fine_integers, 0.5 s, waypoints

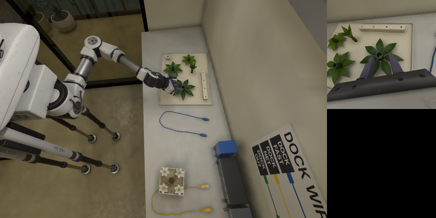R 781 201 73, 70 21 -68, 28 -96 0, 41. Base. Camera 704 -344 906, -3 43 -90, 100 -4 -5
78104,20068,7334,-27515,-3967,-11906,4052,0,0,0

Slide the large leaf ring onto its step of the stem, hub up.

78299,21114,7264,-27504,-3968,-11902,4052,-10,-4,0
